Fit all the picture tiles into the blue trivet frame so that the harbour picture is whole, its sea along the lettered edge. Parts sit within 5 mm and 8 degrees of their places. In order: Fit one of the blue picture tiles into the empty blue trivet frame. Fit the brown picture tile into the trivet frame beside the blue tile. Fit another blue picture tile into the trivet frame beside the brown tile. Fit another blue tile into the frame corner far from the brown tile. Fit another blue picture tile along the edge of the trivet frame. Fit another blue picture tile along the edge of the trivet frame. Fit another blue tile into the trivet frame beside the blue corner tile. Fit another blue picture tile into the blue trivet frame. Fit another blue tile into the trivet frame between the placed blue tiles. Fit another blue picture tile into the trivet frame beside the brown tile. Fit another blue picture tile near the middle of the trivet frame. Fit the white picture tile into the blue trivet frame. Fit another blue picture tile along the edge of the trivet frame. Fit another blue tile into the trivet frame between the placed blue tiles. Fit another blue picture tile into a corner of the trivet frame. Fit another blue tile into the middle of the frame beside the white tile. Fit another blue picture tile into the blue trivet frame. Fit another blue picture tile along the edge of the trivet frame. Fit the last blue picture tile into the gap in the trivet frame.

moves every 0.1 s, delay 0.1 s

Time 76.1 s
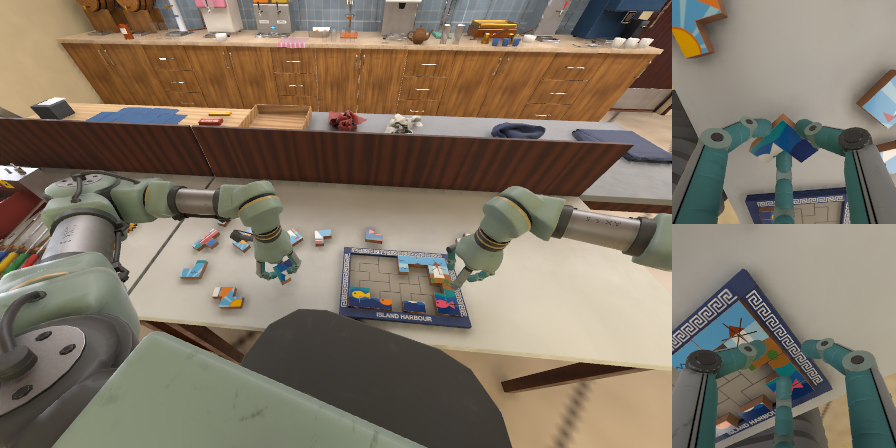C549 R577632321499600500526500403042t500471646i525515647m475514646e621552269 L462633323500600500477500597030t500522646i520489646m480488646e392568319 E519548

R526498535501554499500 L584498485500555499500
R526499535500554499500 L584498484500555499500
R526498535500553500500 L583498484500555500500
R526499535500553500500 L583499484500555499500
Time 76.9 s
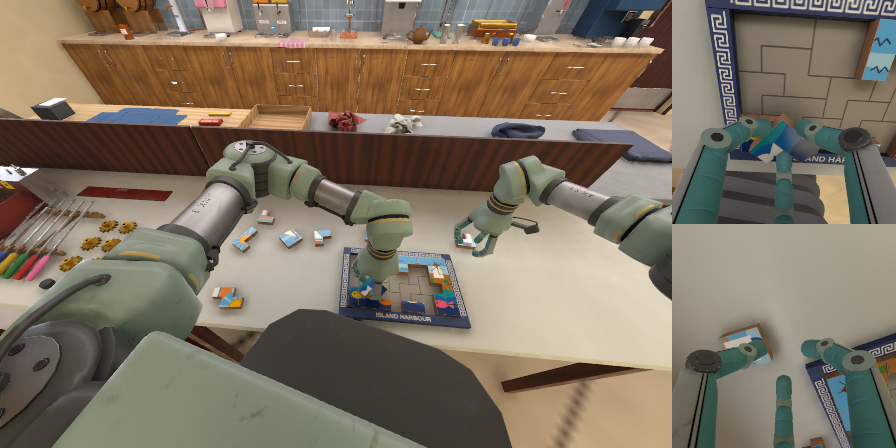C549 R596633347500600500411500454042t500471646i525515647m475514646e610559279 L522633313500600500592501540030t500522646i520489646m480488646e458563337 E519548

R511505516501526500500 L575502486500550499500
R506504507501514499500 L559503488500541499500
R502501502 L539502491501528499500
L519502495501515499500
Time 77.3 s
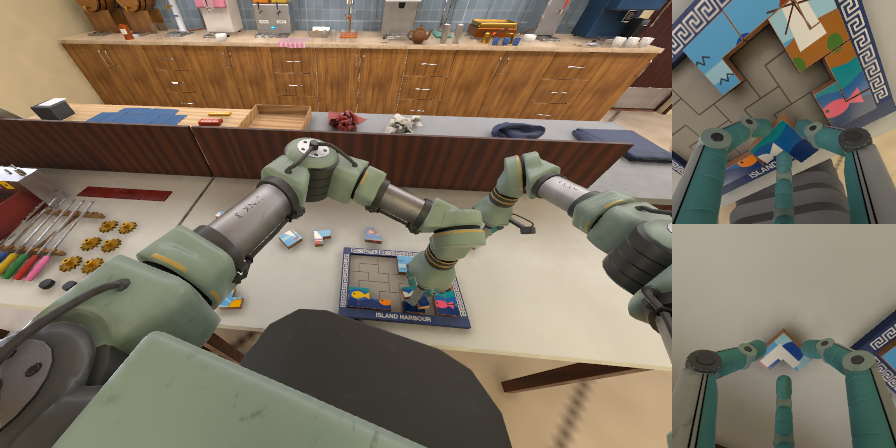C549 R601636354499600500400499491042t500471646i525515647m475514646e603563284 L550634308499600500598501479030t500522646i520489646m480488646e485559329 E519548

hold
hold
R498498499
hold
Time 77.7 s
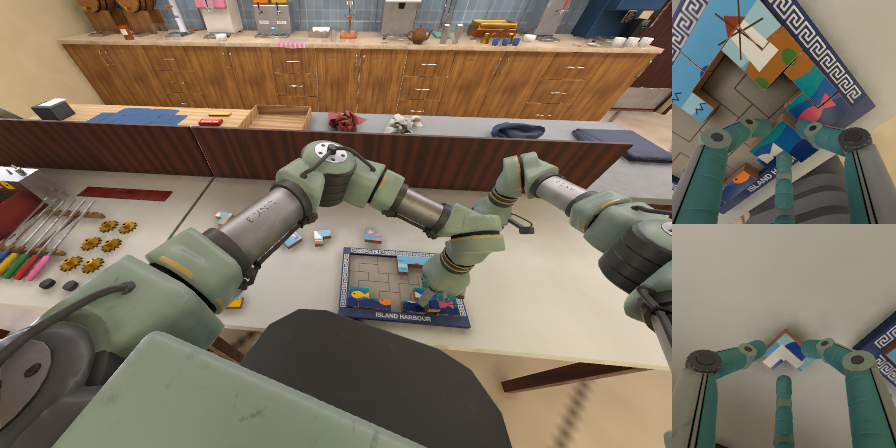C548 R601636355500600500400500493042t500471646i525515647m475514646e603563285 L555635307500600500594500466030t500522646i520489646m480488646e490558327 E519548

hold
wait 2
R497497499 L497499500
hold
hold
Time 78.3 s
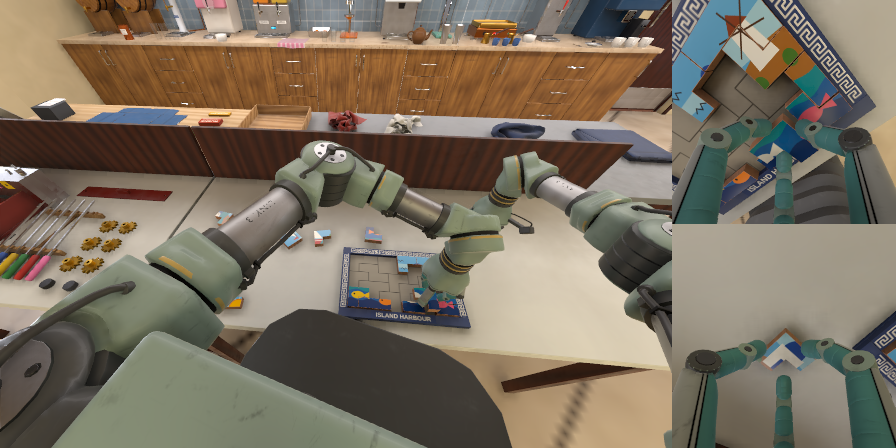C549 R601636355500600500400500492042t500471646i525515647m475514646e603563285 L555635307500600500594500466030t500522646i520489646m480488646e489559327 E519548

R498498498
hold
hold
L500499500498502502500
L501501501496503504500
